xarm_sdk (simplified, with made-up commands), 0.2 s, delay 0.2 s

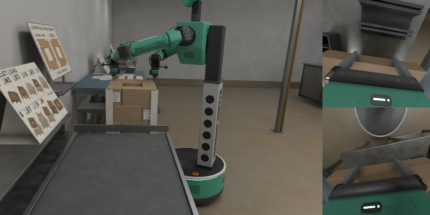R 351 50 905, 0 0 -100, -44 90 0, 110. L 645 196 907, 2 1 -100, 44 -90 0, 110. Base. Camera -460 1993 1267, 35 -90 -26, -93 -37 4
right.set_servo_cartesian([350.8, 49.9, 905.2, -179.9, -0.2, -153.7])
right.set_gripper_position(847)
left.set_servo_cartesian([645.4, 195.9, 907.2, -179.8, -1.1, 26.3])
left.set_gripper_position(850)
base.move(0.0, 0.0, 0.0)

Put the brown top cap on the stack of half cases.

right.set_servo_cartesian([352.4, 83.5, 1002.6, -179.4, 0.4, -153.1])
right.set_gripper_position(846)
left.set_servo_cartesian([634.9, 228.7, 1001.9, -180.1, -0.1, 26.8])
base.move(0.1, -0.2, 0.0)
